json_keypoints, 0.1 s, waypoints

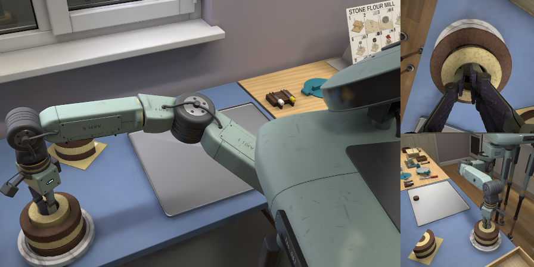R 407 602 120, 0 0 -100, 73 68 0, 9. Base. Camera -283 361 872, 77 -14 -62, -16 -99 2
{"arm": {"points": [406.8, 602.4, 240.2, 396.5, 592.0, 120.2, 418.0, 611.9, 120.2]}, "base": [0.0, 0.0, 0.000]}

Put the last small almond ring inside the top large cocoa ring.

{"arm": {"points": [406.5, 602.3, 228.2, 396.2, 591.8, 108.1, 418.2, 612.2, 108.2]}, "base": [0.3, 0.0, 0.000]}
